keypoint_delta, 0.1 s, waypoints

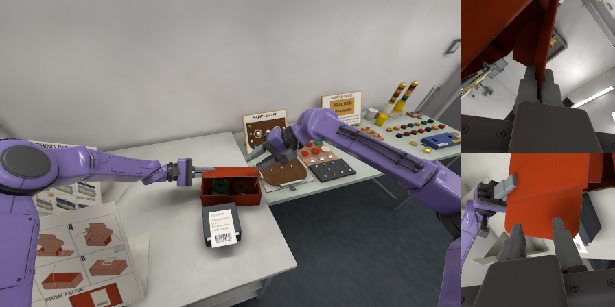R 75 394 393, -67 74 10, 72 67 -19, 35. L -73 497 443, 96 21 19, 5 -78 62, 8. Base. Head -2 42. Camera 632, 0 67 74, 100 0 0

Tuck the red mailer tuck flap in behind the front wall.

R429493490534538502550520519 L499503499500503496502490506 B500500500 E499500
